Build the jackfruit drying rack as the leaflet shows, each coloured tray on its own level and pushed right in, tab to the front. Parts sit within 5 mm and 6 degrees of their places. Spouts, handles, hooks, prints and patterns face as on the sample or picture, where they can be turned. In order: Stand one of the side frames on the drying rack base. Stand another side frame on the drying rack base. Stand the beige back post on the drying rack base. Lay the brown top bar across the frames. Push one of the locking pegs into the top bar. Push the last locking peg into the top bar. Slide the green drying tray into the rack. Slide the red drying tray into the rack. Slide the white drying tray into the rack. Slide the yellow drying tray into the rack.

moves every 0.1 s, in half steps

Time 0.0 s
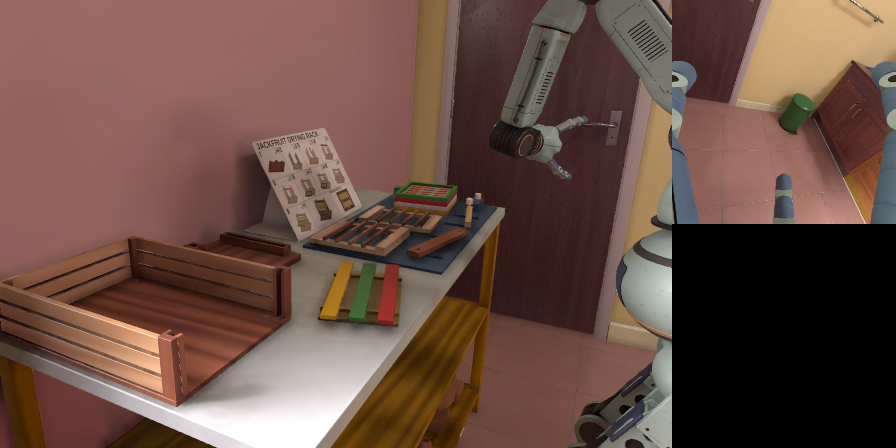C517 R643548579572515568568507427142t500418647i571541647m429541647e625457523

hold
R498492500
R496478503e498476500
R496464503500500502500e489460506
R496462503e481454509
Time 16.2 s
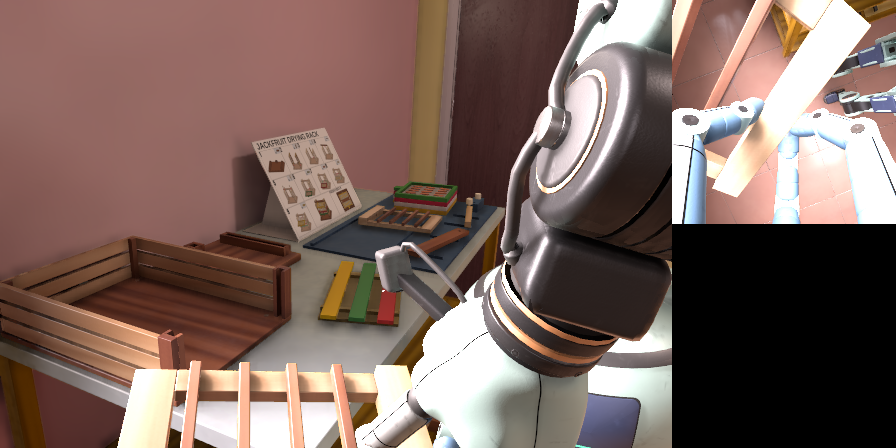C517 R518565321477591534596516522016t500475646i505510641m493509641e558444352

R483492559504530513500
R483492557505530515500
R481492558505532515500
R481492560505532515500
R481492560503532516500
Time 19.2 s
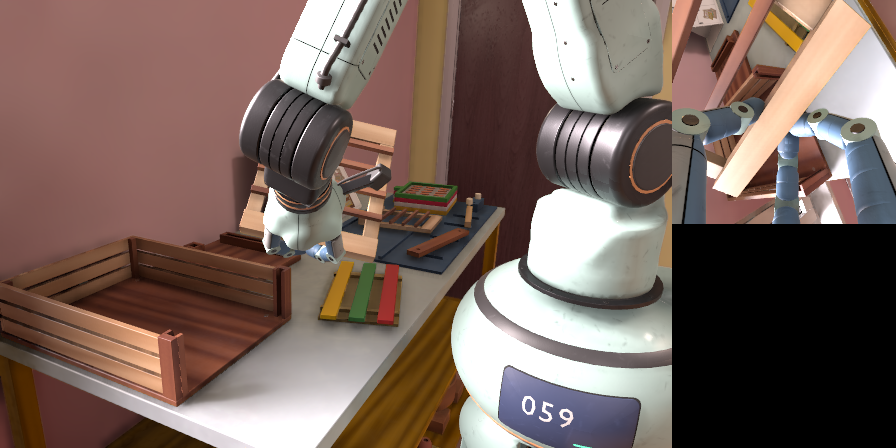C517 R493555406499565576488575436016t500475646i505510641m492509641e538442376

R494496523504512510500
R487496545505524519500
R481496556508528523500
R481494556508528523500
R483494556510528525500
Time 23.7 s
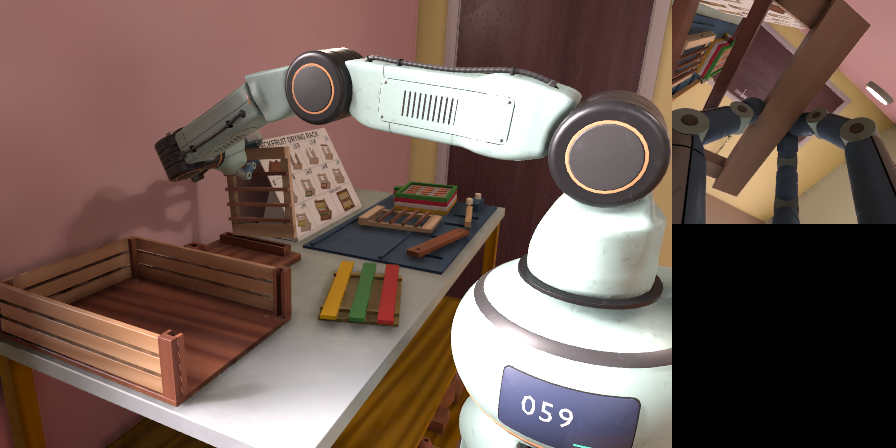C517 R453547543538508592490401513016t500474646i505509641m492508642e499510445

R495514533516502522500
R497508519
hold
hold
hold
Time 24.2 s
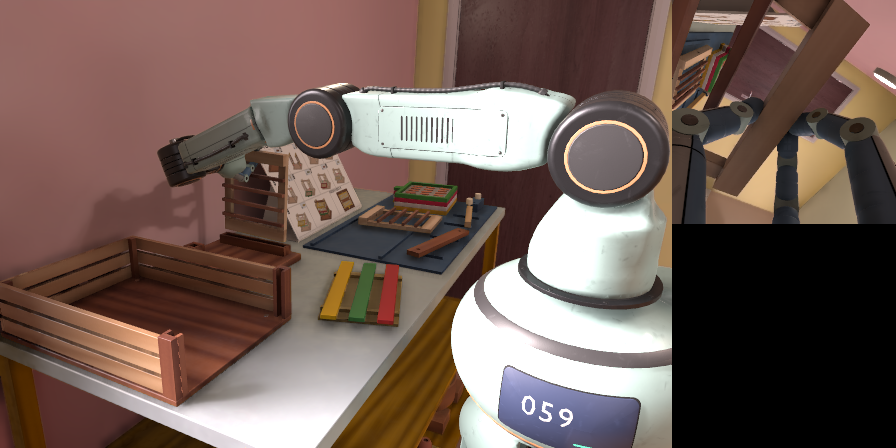C517 R452549548538505592500400506016t500474646i506509641m492508642e500520447

R497502496502500498500
R493504495
R491506493501500496500
R493506493501500496500
R497510494501500496500
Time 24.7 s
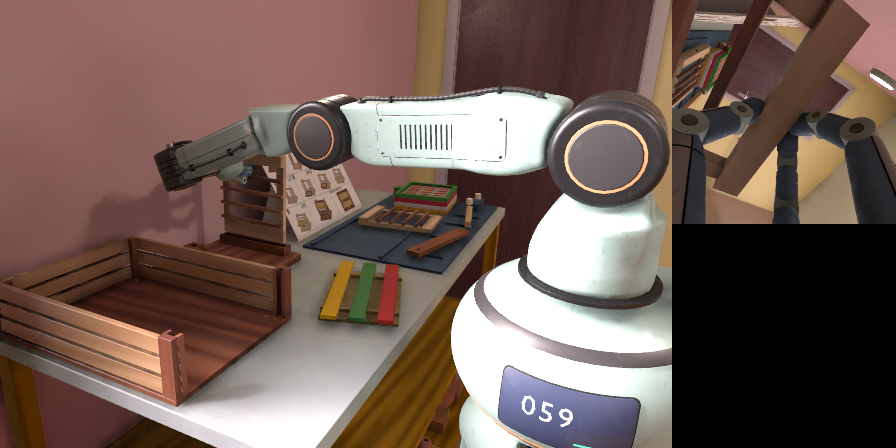C517 R451550546538503592497400505016t500474646i506509641m492508642e499525446

R498512498
R498518500502498500500
R498522500500496500500
R498522500500494500500
R500526500500494500500
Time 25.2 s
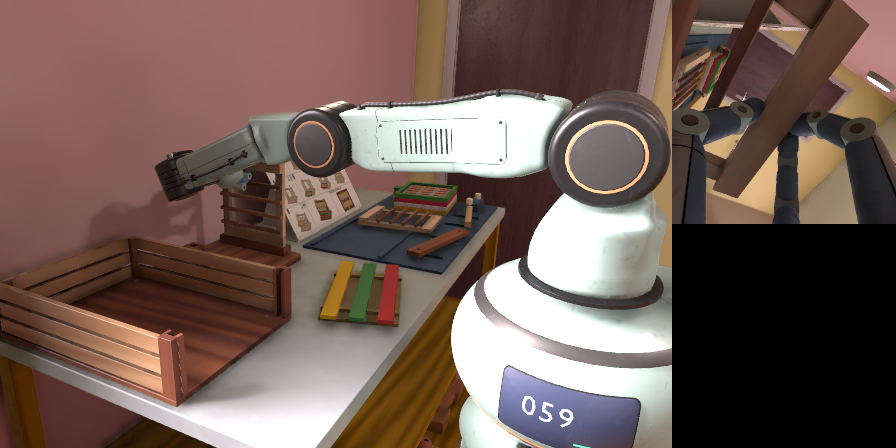C517 R450554546536502593497400503016t500475646i506509641m492509642e499527446

R500532502
R500534502498496500500
R500536500
R502534500
R502536500t500519491i490487491m511487491
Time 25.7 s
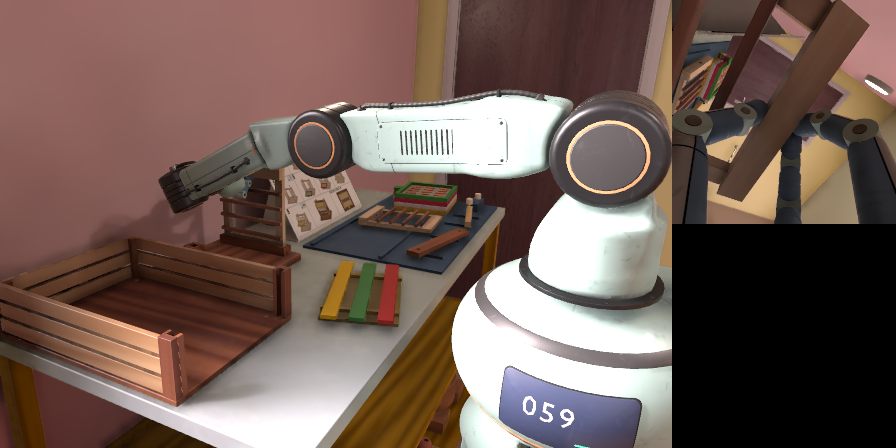C517 R450558546533501594497400502018t500478645i506513642m493513642e500528446

R502538502
hold
hold
hold
R502526500t500506497i493492496m507492496
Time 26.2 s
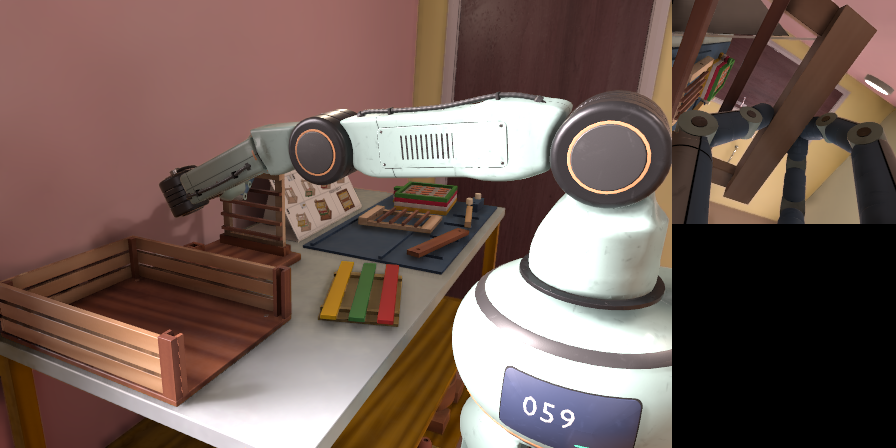C517 R450560546533501594497400502021t500483644i506518642m494518642e500530446

R502522500t500499500i500499500m501500500
R500516502t500497500i502500500m498500500
R500506502t500494501i503498500m496498500
R500498502t500490502i510499501m491501501
R500494502t500491502i518495503m484498503
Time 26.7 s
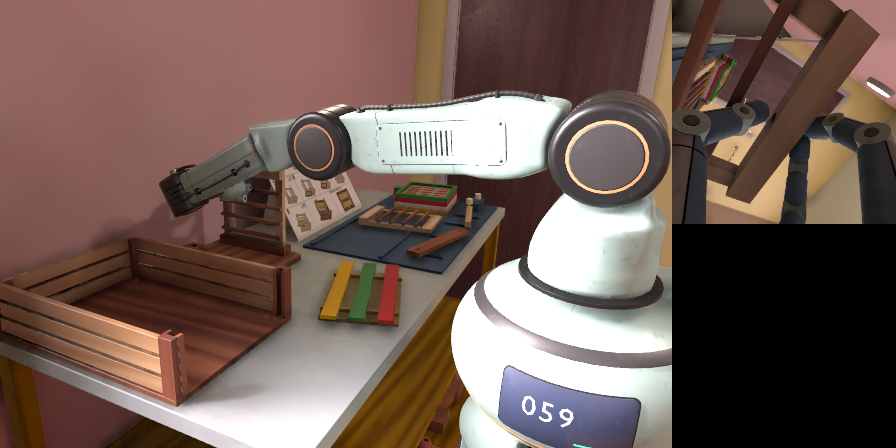C517 R450560546533502594497400503034t500476645i511523643m488523643e500529446

R500492500t500492502i520496504m482499504
R500490500t500494502i517497504m487495503
R500492500i514497502m494495501
R500494500i506496501
Ri498497500m500498500
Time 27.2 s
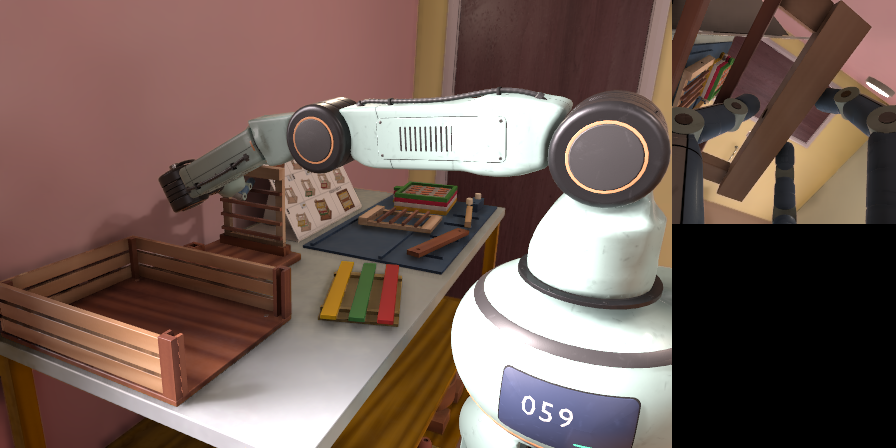C517 R450558546533503594497400504051t500469647i533517647m473517646e499526446

Ri495499500
hold
hold
hold
R499500492
R495500483
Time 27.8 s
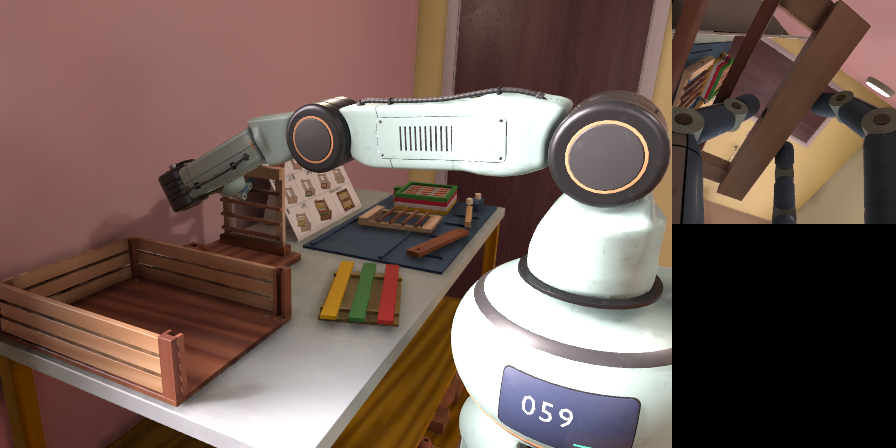C517 R450558546533503594497400504048t500469647i528516647m473516646e499525446

R490494473
R489488469t500499500m499500501
R489472469
R490454473t500499500m499500500
R493438483
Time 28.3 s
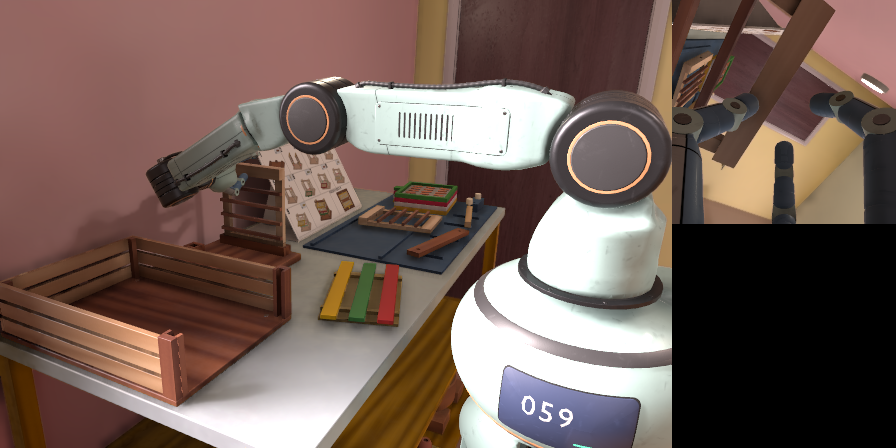C517 R447552538533502594497400504049t500468647i528516647m472516647e497517442

R497428492
R502430502
R506436509
R504452512
R504468510
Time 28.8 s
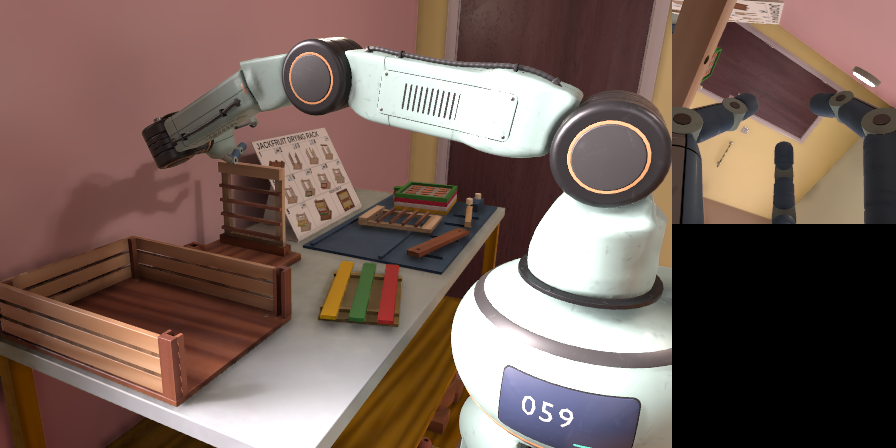C517 R447535539533503594497400504049t500468647i528516647m472516647e498504441

hold
R500496502
hold
hold
hold
B495500500
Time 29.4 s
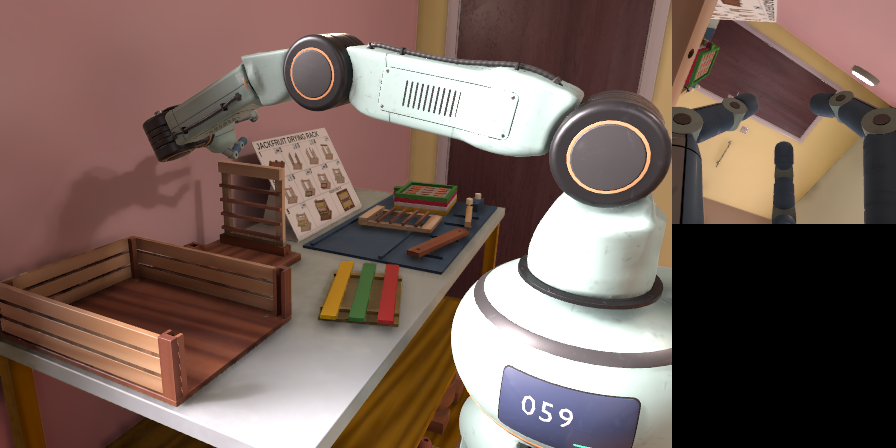C517 R448533539533503594497400504049t500468647i528516647m472516647e499503441

B487500500
B478500500
B468500500
B459500500
B453499501
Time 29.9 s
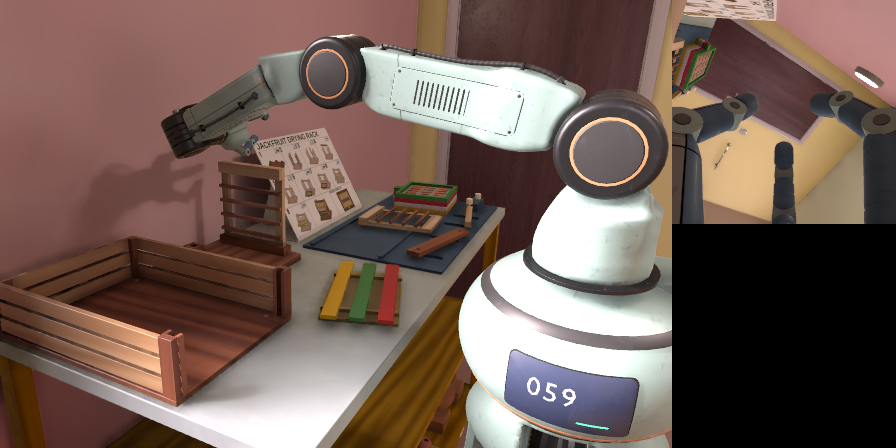C517 R454533551533502594497400504049t500468647i528516647m472516647e505503453

B447499501
B441500500
B436500500
B433500500
B431500501
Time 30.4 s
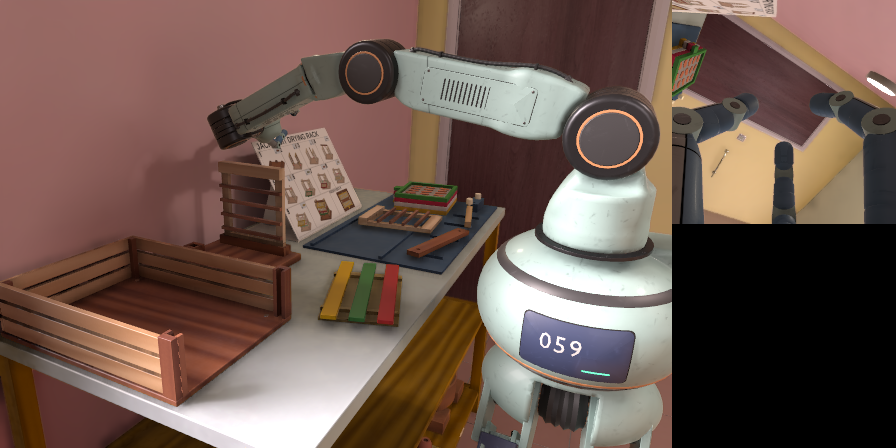C517 R469533580533503594497400504049t500468647i528516647m472516647e520503482

B430499501
B432499501
B433500500
B438500500
B441499500
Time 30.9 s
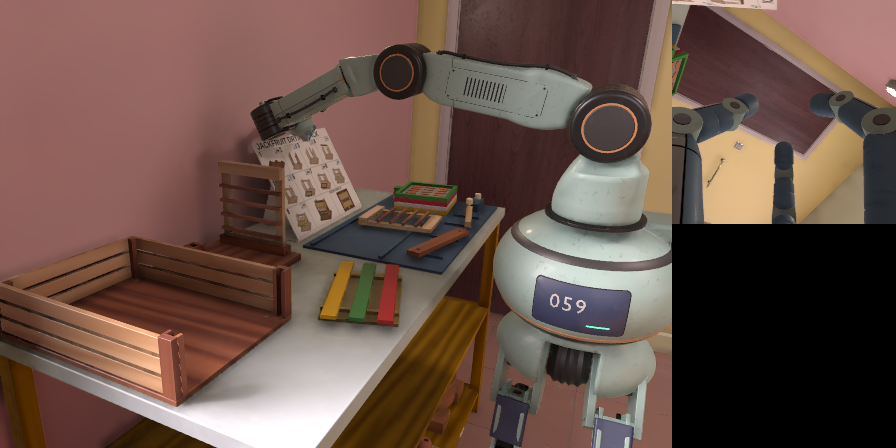C517 R485533613533503594497400504049t500468647i528516647m472516647e537503515

B446499501
B453500501
B461500500
B468500500
B476500500
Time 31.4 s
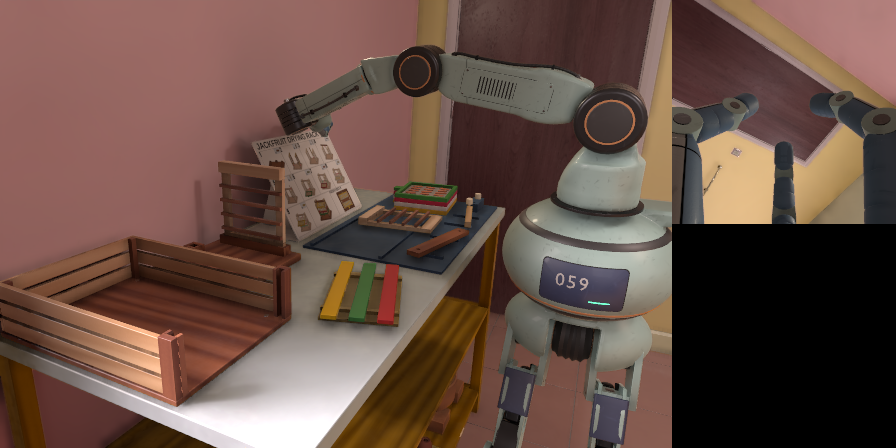C517 R496533635533503594497400504049t500468647i528516647m472516647e548503537

B486500500
hold
hold
hold
hold
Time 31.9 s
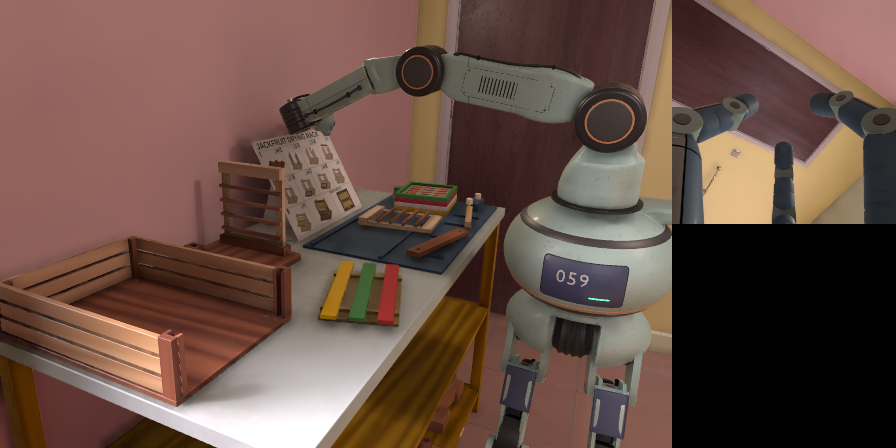C517 R497533637533502594497400504049t500468647i528516647m472516647e549503539

hold
hold
hold
R500502498
R505510495498500498500
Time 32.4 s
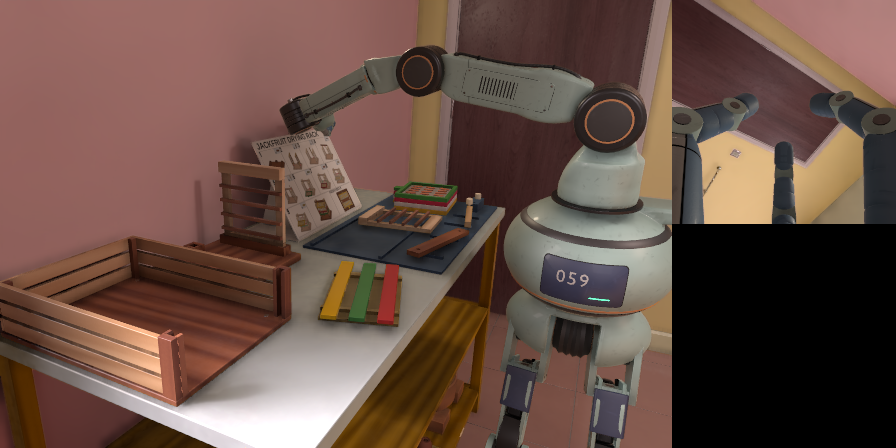C517 R497533637533503594497400504049t500468647i528516647m472516647e549503540

R511518492495500497500
R514524488491502495500
R516528485487504492500
R516530485480504489500
R516528487473502486500
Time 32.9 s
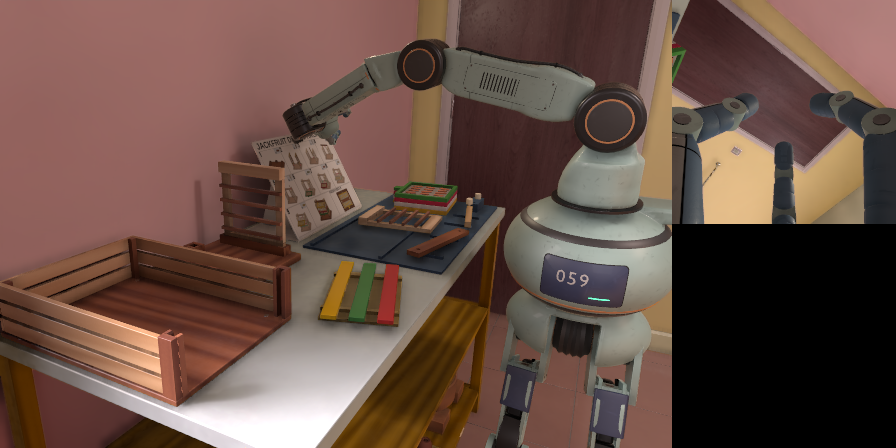C517 R501540634535510593491401514049t500468647i528516647m472516647e550499538

R516526487471502484500
R516526487469502485500
R515524490467502485500
R515524490467500483500
R514526488467498483500
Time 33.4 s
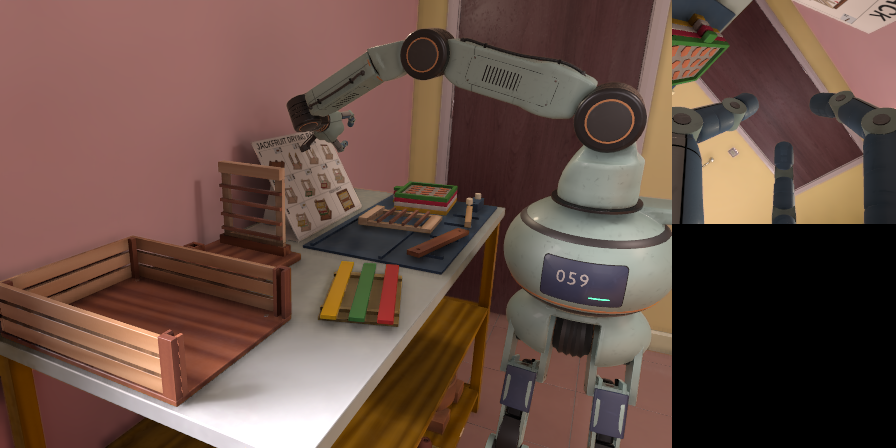C517 R505548631539531587476412542049t500468647i528516647m472516647e551494538

R514524488465498485500
R515524490465498485500
R515526490465496485500
R515528490465494485500
R515526490466494487500
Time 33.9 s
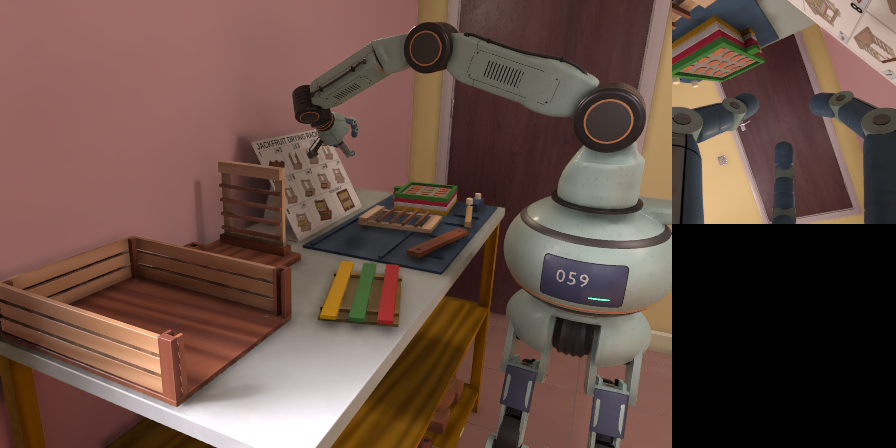C517 R509556627541551575463434565049t500468647i528516647m472516647e553491540

R515526490466492489500
R513526490466492489500
R513524490466490489500
R513526490466490491500
R515526490466488491500
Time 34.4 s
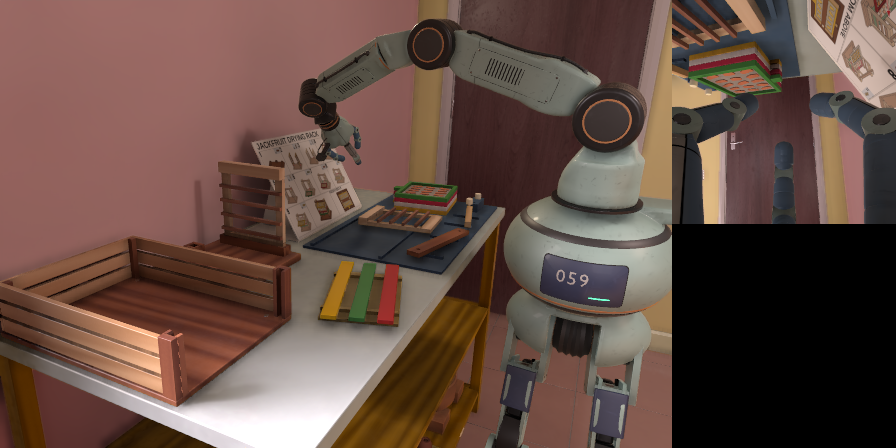C517 R513563624541569560451461578049t500468647i528516647m472516647e555489543

R515528492466488493500
R513526492466488493500
R513526490465486494500
R513526492467486497500
R513526492467486497500
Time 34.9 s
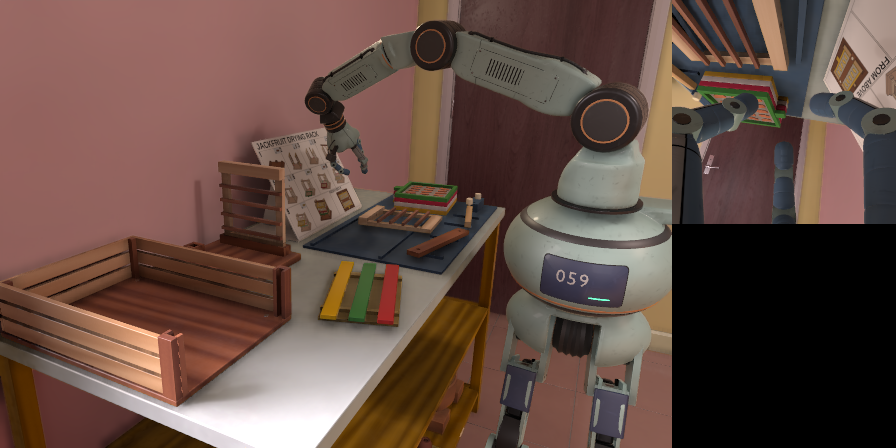C517 R516571621539582541439489579049t500468647i528516647m472516647e558490547

R513528492467484497500
R513528492467484499500
R513528492468484501500
R513528492468482501500
R511528492468482503500
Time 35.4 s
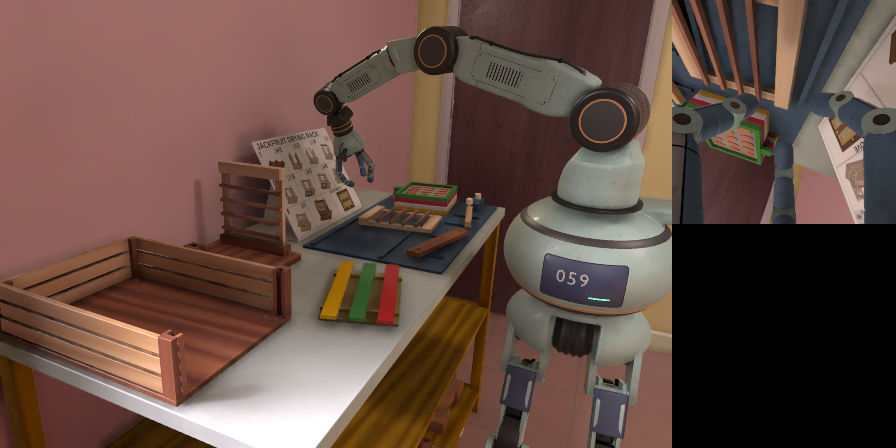C517 R520579618535591521427512567049t500468647i528516647m472516647e561492553

R511528492468482503500
R511528494468482505500
R511530494468482505500
R511530494471482507500
R509532494473484506500
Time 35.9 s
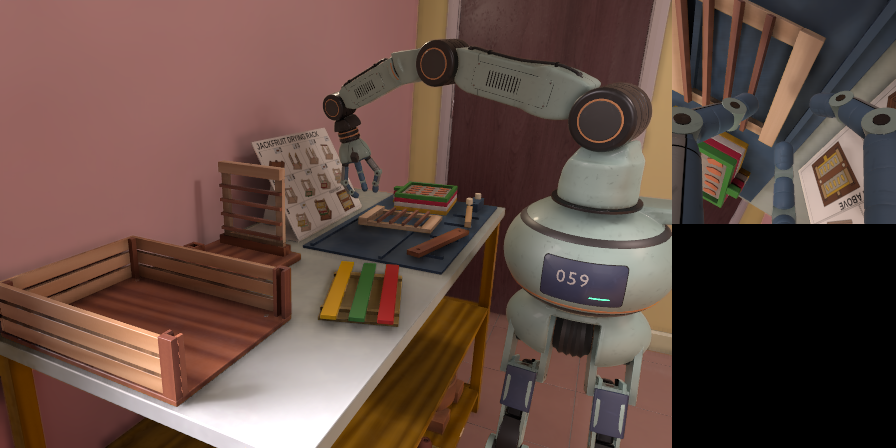C517 R522587615529596499416526548049t500468647i528516647m472516647e564499559

R507532495477486508500
R507534495479488507500
R508532497485490505500
R504526499492494503500
R502514498496498503500
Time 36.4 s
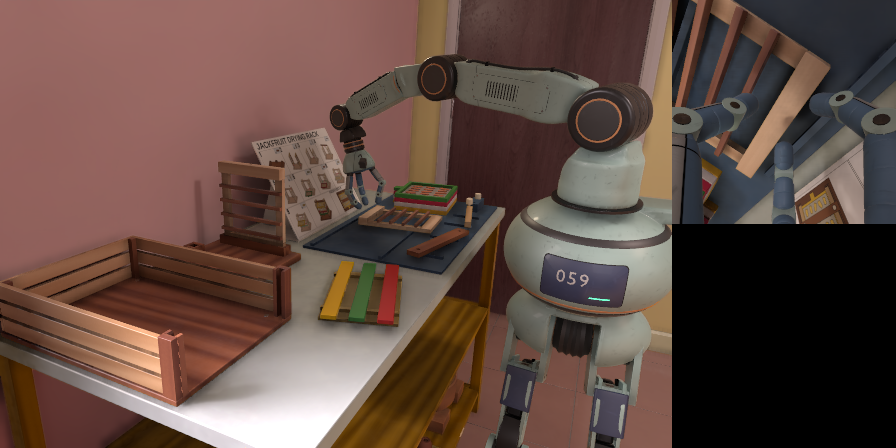C517 R524595614525596486410528534049t500468647i528516647m472516647e566507564

hold
hold
hold
R500506502
R501514506
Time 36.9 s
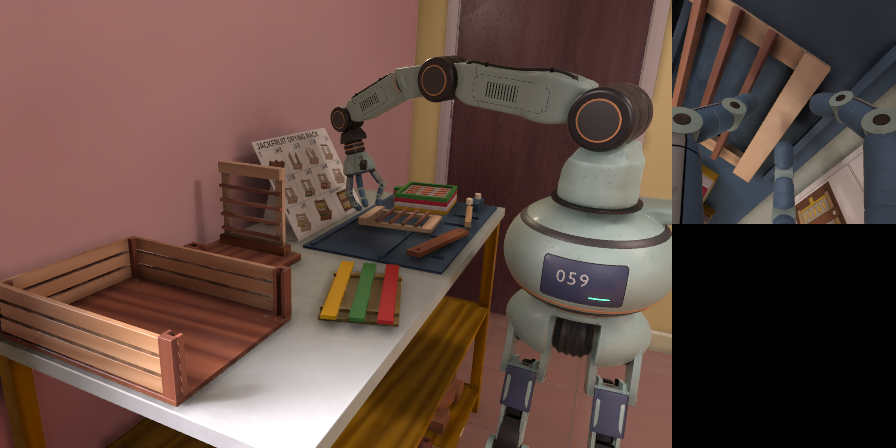C517 R524597614524596485410528534049t500468647i528516647m472516647e566507564

R499522508500498502500
R499526506
R501526504
R500526502
R500520500
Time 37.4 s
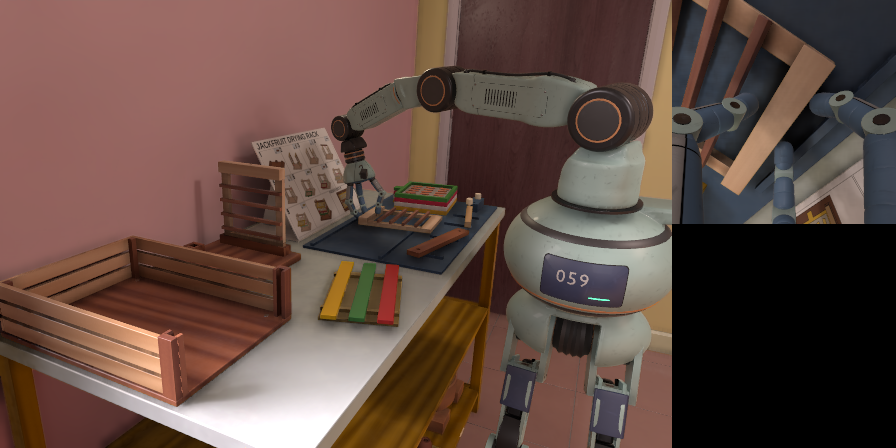C517 R524604615524596486410527533049t500468647i528516647m472516647e566513565

R500516500
R500508500
hold
Rt500507500i494497500m505497500
Rt500513500i489494500m510494500
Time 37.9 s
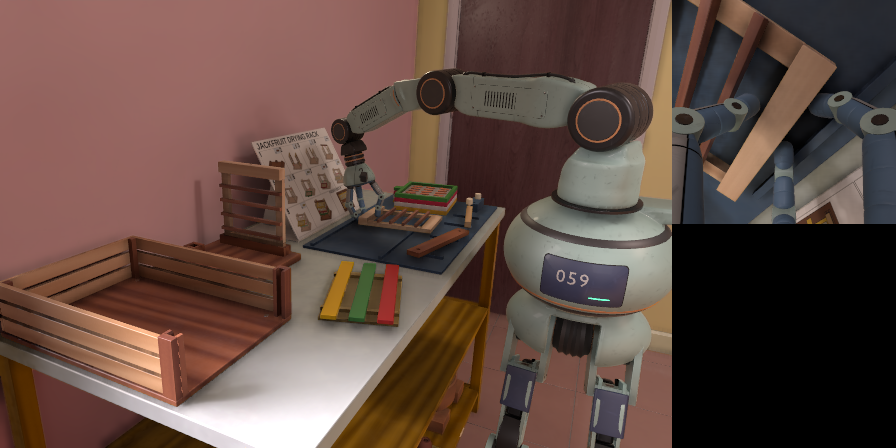C517 R524605615523596486410527533043t500471647i526515647m474515647e566515565

Ri490494500m510494500
Rt500504498i495496498m505497498
Rt500511494i487491492m513491493
Rt500519489i478486485m521486486
R500498500t500521489i479485485m521486486
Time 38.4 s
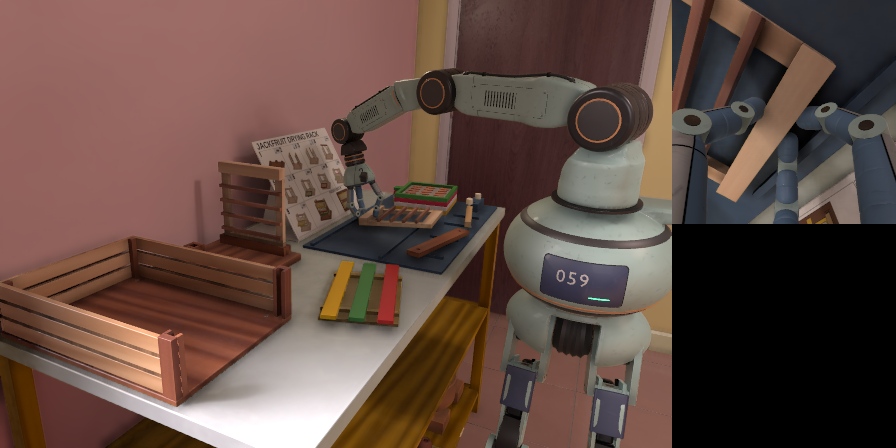C517 R524605615523596486410527533022t500475646i510512642m489512642e566515565

R500492500t500523489i482485488m518485488
R500482500i489486492m512486492
R500470500t500523490m509487493
R500464500
R500464500
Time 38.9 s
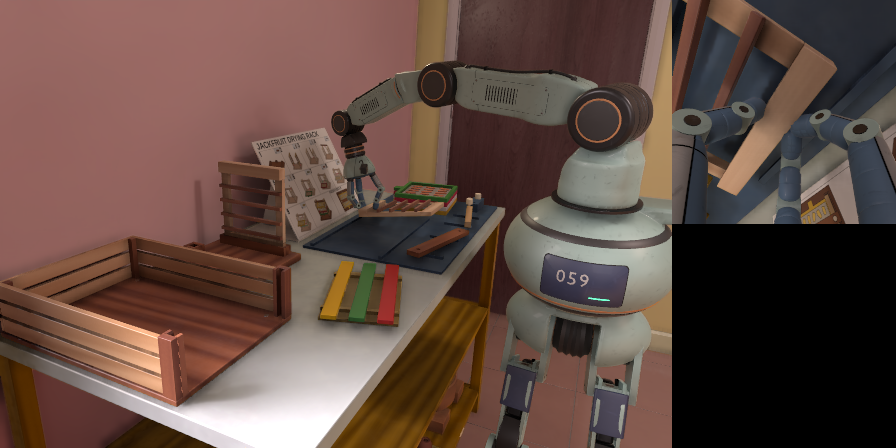C517 R524598615523596486410527533018t500475646i506512640m493512641e566510565

R500468500
R500480500
hold
hold
hold
R505480493497498505500
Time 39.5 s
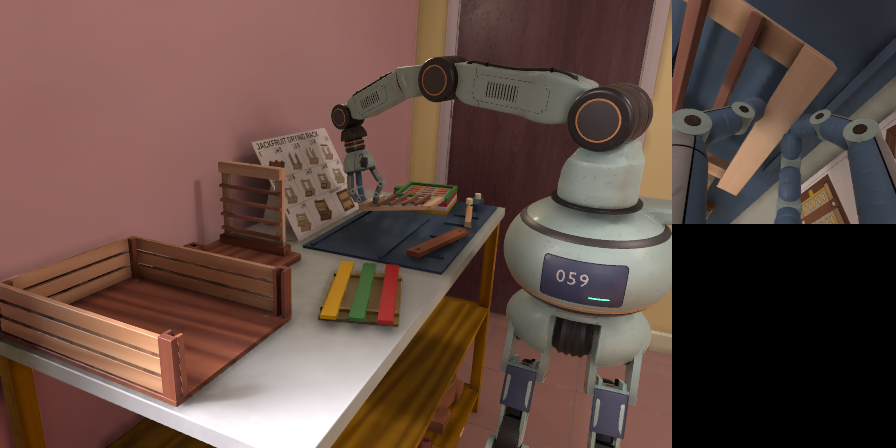C517 R524595616523596486410527533018t500475646i506512641m493512641e566507565

R508458487493496509500
R509434478490492516500
R508420472487490520500
R504410465485490523500
R499406460484490525500
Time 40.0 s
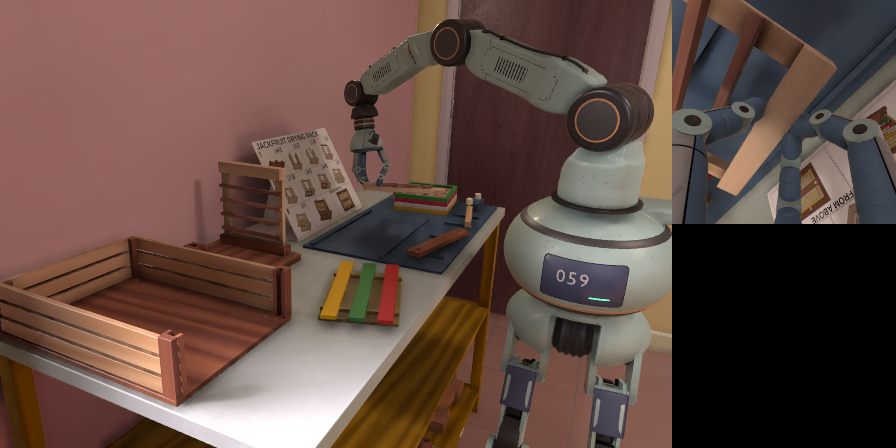C517 R525577609509597478404514524018t500475646i506512641m493512641e572485561

R493406457484488525500
R486408454486486525500
R480412453486486525500
R474414450486486525500
R469416448488486524500
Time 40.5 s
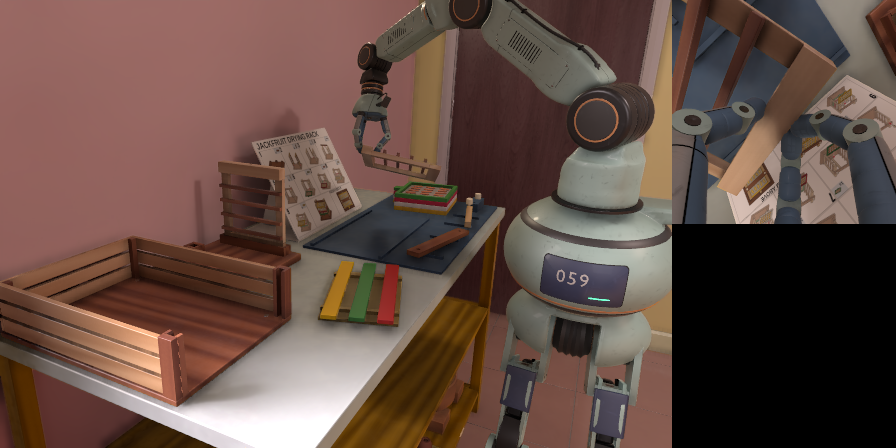C517 R521553596490593466401493512018t500475646i506512641m493512641e580466554

R467418447488486526500
R465422445488486526500
R460422444490486526500
R456426442492486524500
R454426441490484524500
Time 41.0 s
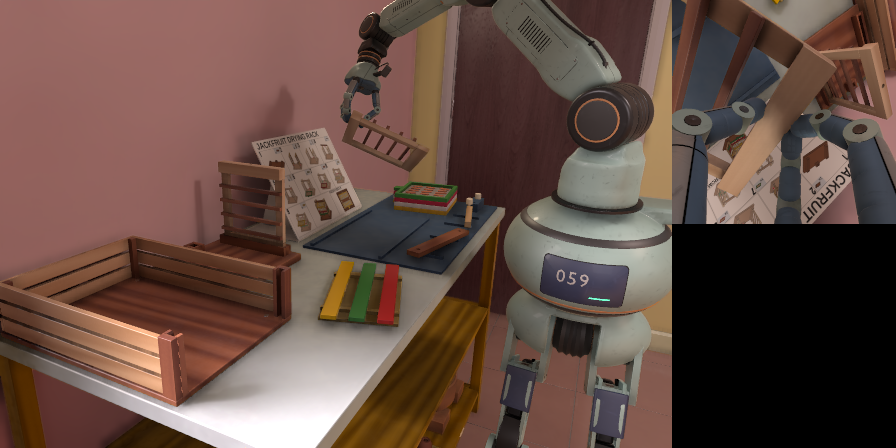C517 R510531580473586456405470500018t500475646i506512641m493512641e583457545

R452430441490484526500
R452434439492486526500
R450436439494486525500
R447440438494486523500
R445444438494486523500
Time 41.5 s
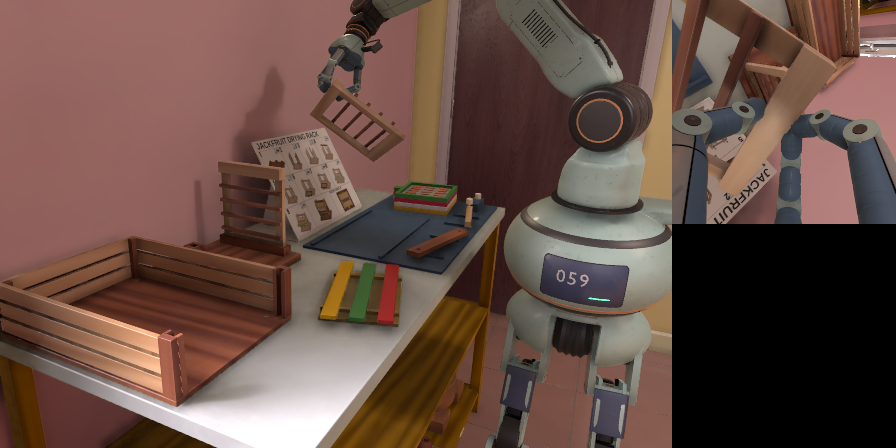C517 R496513563462575446415449490018t500475646i506512641m493512641e582453538

R443446436494486523500
R441450437494488523500
R439456437494488523500
R439462435494488523500t500522490m510487492
R436466433494488523500
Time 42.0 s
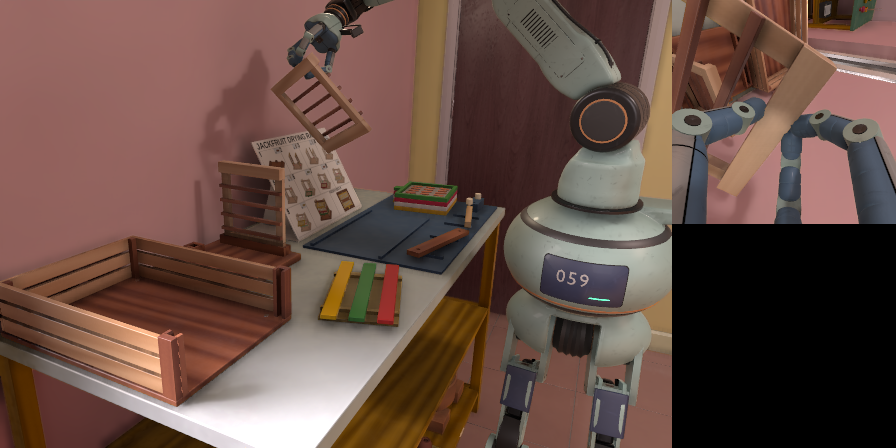C517 R479500545454563437430431483018t500475646i506512641m493512641e577453533

R434470432496488523500
R432478432496490523500
R430488430495490521500
R430498430495488521500
R433512434495490521500
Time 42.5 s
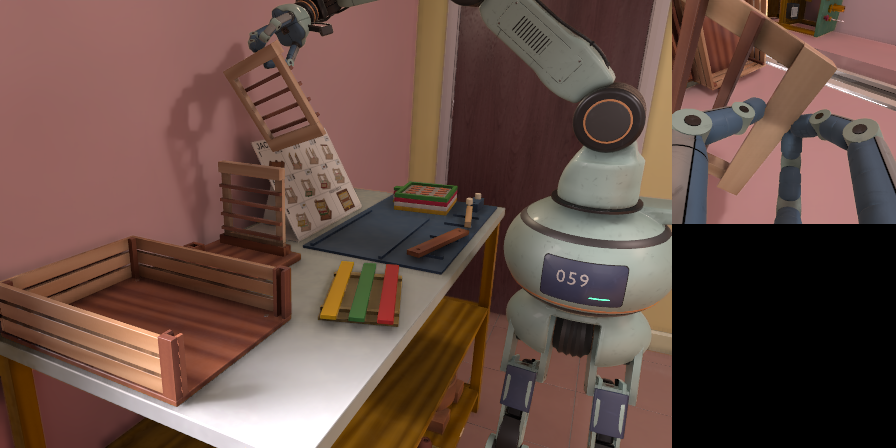C517 R461494526451550429447418479018t500475646i506512641m494511641e568460529

R433526434493492521500
R437540437495492521500i490486491m510486491
R442554445495490521500
R448568452495492519500
R453580459495492519500
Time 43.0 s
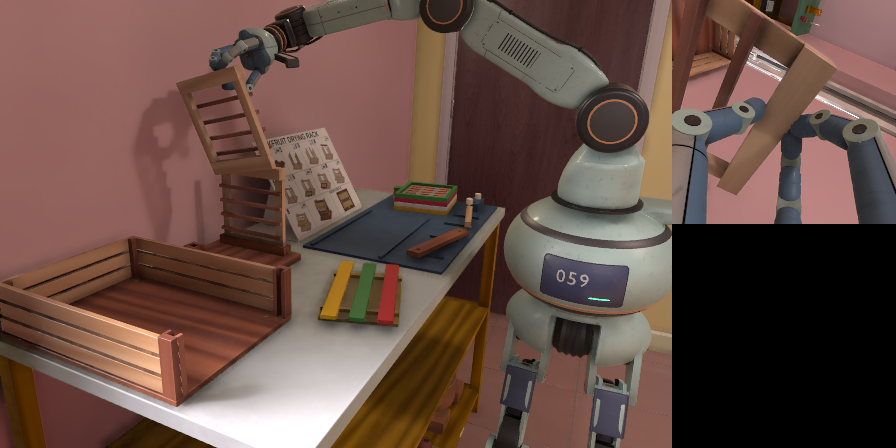C517 R444506509449537423465409478018t500475646i505511641m494511641e556473526

R462588468495492519500
R471596472495494519500
R478600479495494517500
R483602484495494517500
R486600490494496515500
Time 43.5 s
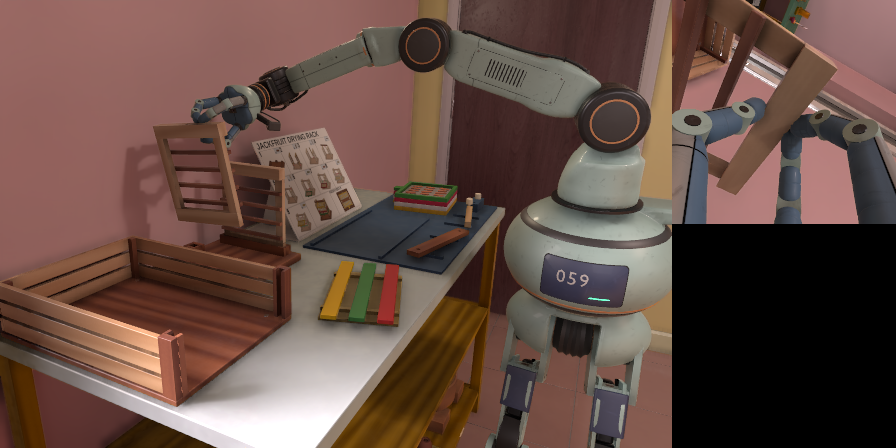C517 R436532502449525417483403481018t500475646i505511641m494511641e547492526

R491592493494496513500
R495572495496496511500
R499554496497498509500
R500528498
R500508498500500502500
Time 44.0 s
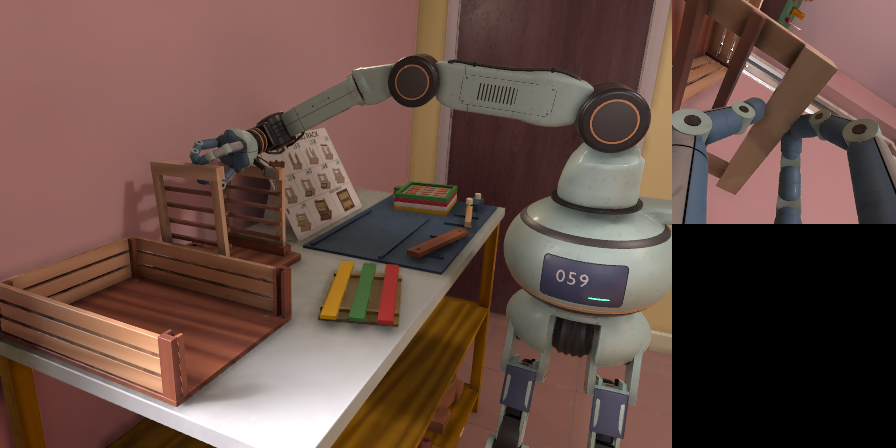C517 R435549501450518415492402484018t500475646i505511641m494511641e543508527

R500500500
hold
R500500500
R499502496500500502500
R499504492
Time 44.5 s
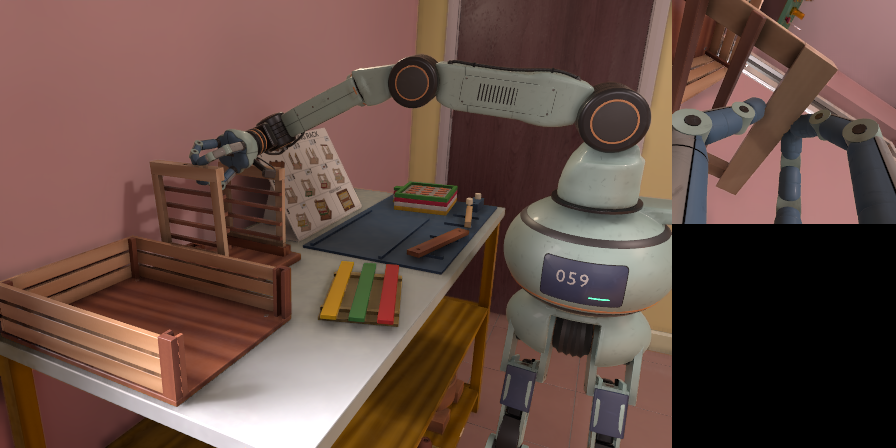C517 R435549500450518415493402484018t500475646i505511641m494511641e543508527

R496508490502500502500
R497508492503500504500
R499510496
R502512502
R503514506502500498500
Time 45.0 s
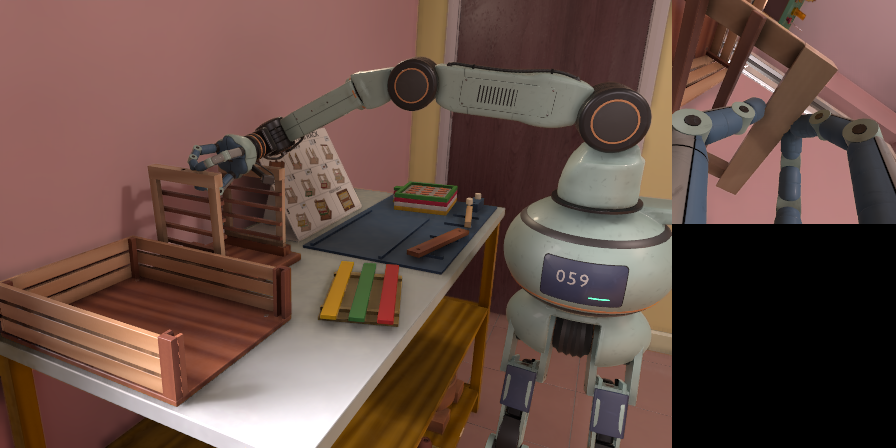C517 R434552499449518416495402483018t500475646i505511641m494511641e543509526

R501514508503500495500
R502516510507500495500
R500520512509500492500
R498522511511502490500
R495526509511502490500
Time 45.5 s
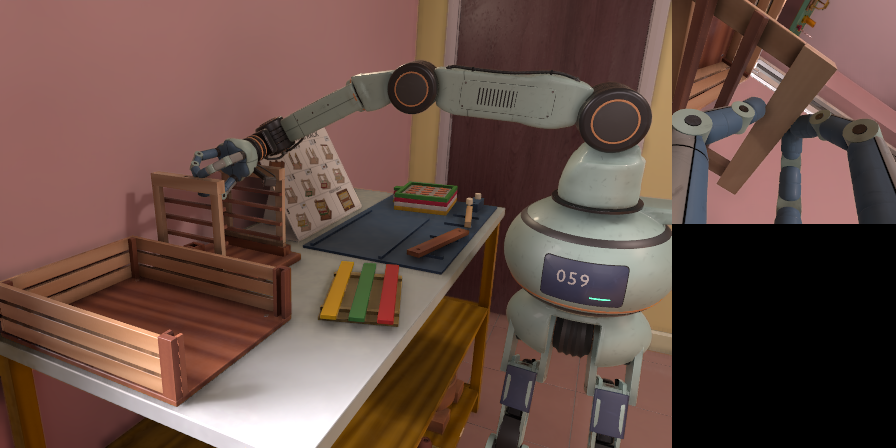C517 R434556501450525417489403477018t500475647i505512640m494512641e543511527

R493526505509500490500i491485492
R493528505507500491500
R491530506507502491500t500522489i491484492m508485492
R491530506
R492526503505502495500t500521490i488480490m509480491
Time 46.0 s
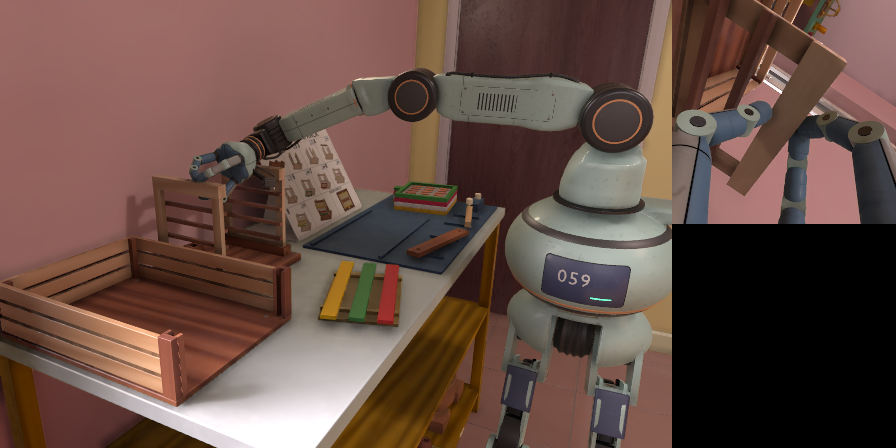C517 R434559502452530418485405474023t500481645i508519642m496518641e542515527

hold
R494522499t500510496i488478490m506480493
hold
Ri487478489m507479492
Rt500508496i487481490m507482493
R498520498502500498500t500501499i493484495m501485497
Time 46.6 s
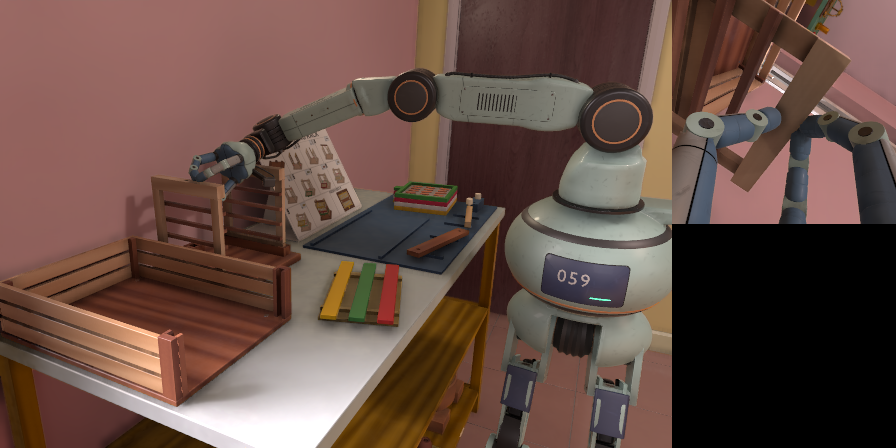C517 R433559503451531418484405473019t500488642i508519643m496519641e542515527

R500516500t500489502i506492500m489492502
R502510500500500500500t500480504i517498503m479498505
R504506499498500502500t500479504i521500503m476500505
R504500497498500502500i521500504m477500505
R504494497498500502500t500495501i516499502m483499502
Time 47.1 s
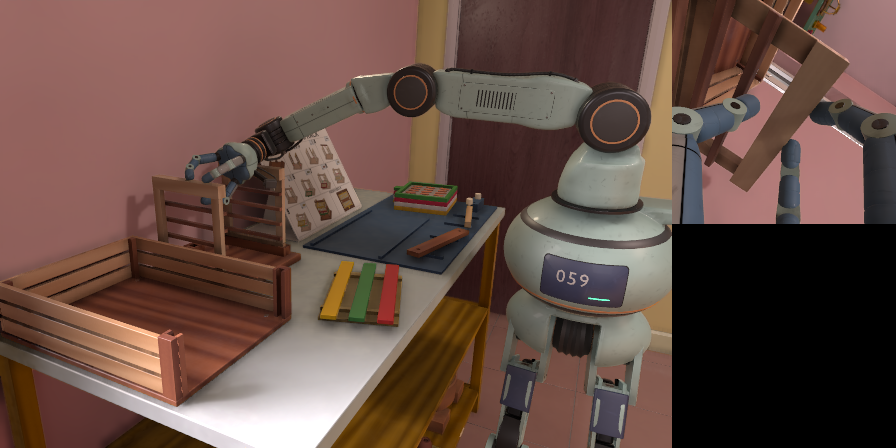C517 R434559503451529418486404475048t500468646i525520646m475520646e543512528

R504492497498498502500i511498501m488498501
R502492500t500501500i505497500m495497500
Ri497498500m503498500
Ri494499500m506499500
Rm506499500
